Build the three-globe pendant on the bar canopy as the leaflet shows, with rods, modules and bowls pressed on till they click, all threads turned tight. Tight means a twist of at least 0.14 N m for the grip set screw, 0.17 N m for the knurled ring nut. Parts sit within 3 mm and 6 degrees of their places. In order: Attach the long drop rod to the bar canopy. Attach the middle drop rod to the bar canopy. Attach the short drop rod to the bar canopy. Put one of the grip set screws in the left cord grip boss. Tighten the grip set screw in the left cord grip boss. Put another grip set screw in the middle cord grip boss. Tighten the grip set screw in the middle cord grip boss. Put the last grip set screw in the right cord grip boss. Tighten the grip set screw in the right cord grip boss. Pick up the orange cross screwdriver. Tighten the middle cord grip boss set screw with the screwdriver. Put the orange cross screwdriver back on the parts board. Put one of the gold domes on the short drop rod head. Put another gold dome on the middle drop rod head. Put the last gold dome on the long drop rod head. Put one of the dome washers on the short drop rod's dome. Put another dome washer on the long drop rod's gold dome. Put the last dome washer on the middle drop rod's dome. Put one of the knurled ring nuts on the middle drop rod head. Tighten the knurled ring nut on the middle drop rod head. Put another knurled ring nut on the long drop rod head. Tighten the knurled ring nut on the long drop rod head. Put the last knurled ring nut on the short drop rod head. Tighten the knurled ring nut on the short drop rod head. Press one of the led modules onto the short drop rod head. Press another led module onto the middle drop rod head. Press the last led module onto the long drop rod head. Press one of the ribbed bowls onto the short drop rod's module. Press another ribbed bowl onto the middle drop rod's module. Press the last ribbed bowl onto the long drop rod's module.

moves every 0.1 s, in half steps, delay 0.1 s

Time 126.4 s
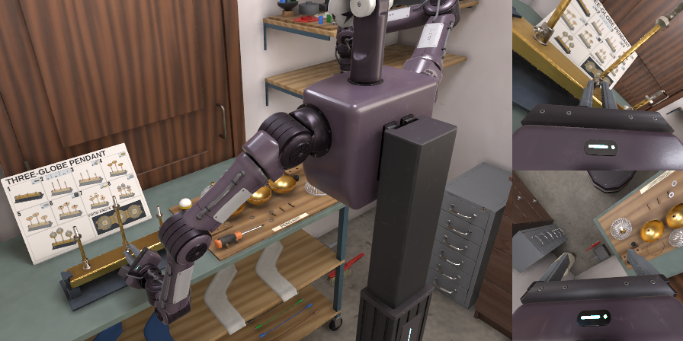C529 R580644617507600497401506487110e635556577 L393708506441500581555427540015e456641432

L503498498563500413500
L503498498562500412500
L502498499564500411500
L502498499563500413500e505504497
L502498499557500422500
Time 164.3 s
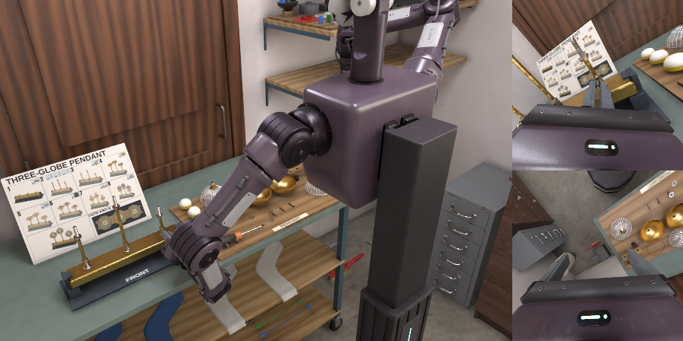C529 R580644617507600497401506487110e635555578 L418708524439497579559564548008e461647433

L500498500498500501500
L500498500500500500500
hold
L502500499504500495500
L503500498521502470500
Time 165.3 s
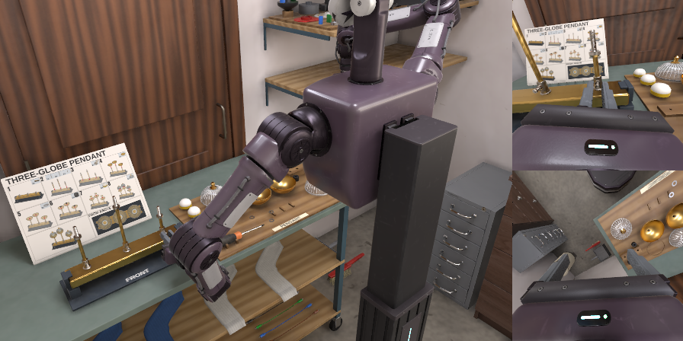C529 R580644617506600497401506487110e635555578 L418708524441499580580498559015e462646429

L502498499565500412500
L502498499565500412500
L502498499563500413500
L502498499565500412500
L503500498565500412500
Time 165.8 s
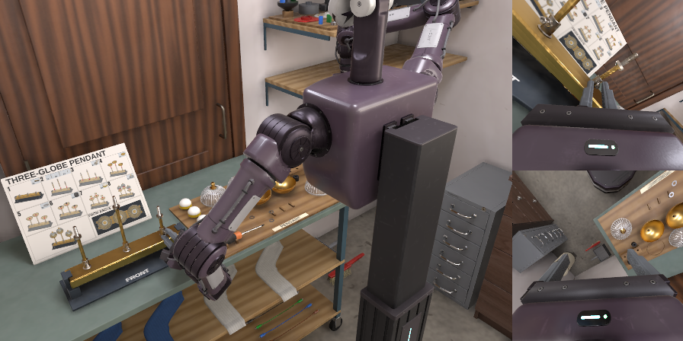C529 R580644617507600497401506487110e635555577 L418708524440500580539413529015e466648426

L501500497562500412500e510504493
L501498497565502412500
L502498499563500413500
L502500499555500423500
L502498499545500437485
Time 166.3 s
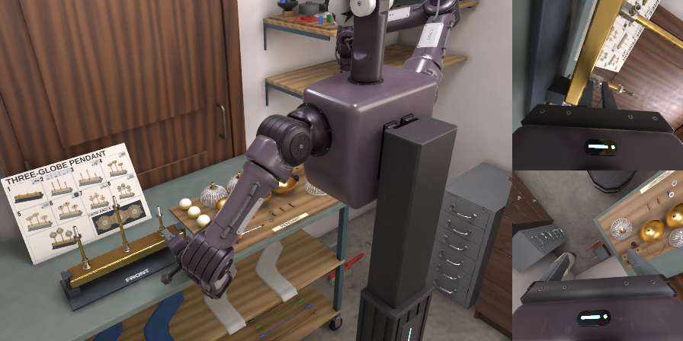C529 R580644617507600496401506487110e635555578 L418708524441500580466409475015e469649424

L501498497526500464500
L502498499510500489500
hold
L502498499500500500500
hold
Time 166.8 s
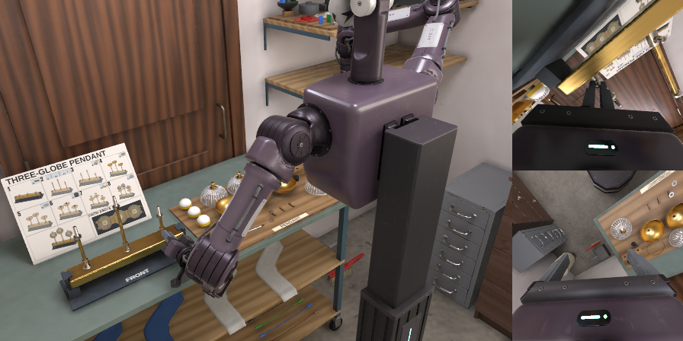C529 R580644617506600497401506487110e635555578 L418708524441500580442431457008e471650423

L502498499496500505500
L502498499478500529500
L502498499460500555500e482494512
L502498499447500573500
L500498500440500584500
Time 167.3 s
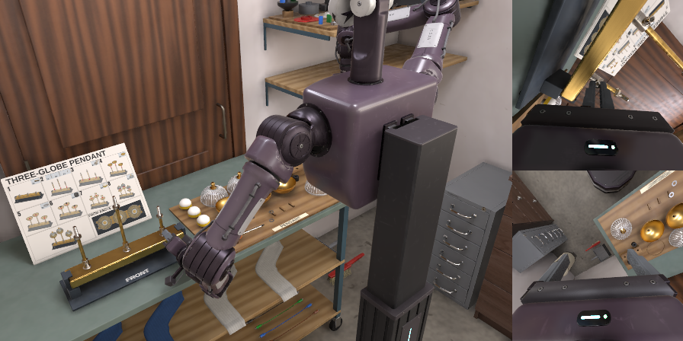C529 R580644617507600497401506487110e635555578 L418708524440500580473406480008e468649424

L500498500438502588500
L500498500435500588500
L500498500435500588500
L500498500436500589500
L500498500436500589500
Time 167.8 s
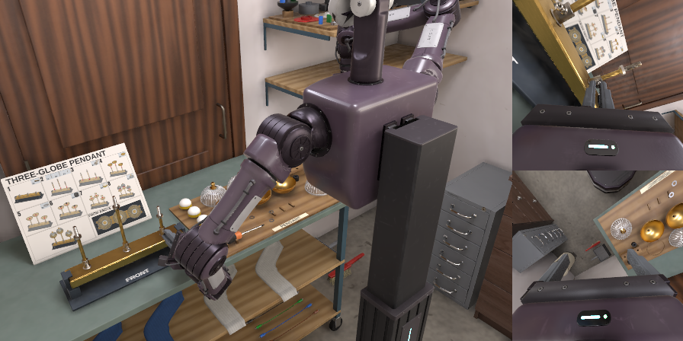C529 R580644617507600497401506487110e635555578 L418708524441500581545417533008e465647426

L500498500438500588500e484494515
L500498500437500587500
L500498500435500588500
L500498500436500589500
L500498500437500587500
